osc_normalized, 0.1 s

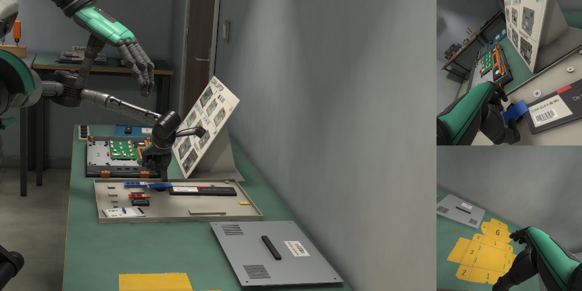R 438 -196 444, 0 0 -100, 100 0 0, 96, tips 15 -12 123, 21 106 124, 4 106 125, -13 107 122, -28 104 102. L 435 493 36, 0 0 -100, 37 -93 0, 24, tips 17 -20 106, 17 -74 108, 6 -44 74, -10 -40 66, -21 -39 60. Base. Camera 681 -1266 658, -5 96 -27, 99 7 8

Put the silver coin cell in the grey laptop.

[0.000, 0.000, 0.000, 0.000, 0.000, 0.000, -1.00, 0.000, 0.000, 0.000, 0.000, 0.000, 0.000, 0.000, 0.000, 0.000, 0.000, 0.000, 0.000, 0.000, 0.000, 0.000, 0.001, 0.002, -0.008, 0.000, 0.000, 0.000, 0.51, 0.000, 0.000, 0.000, 0.000, 0.000, 0.000, 0.000, 0.000, 0.000, 0.000, 0.000, 0.000, 0.000, 0.000, 0.000, 0.000, 0.000, 0.000]
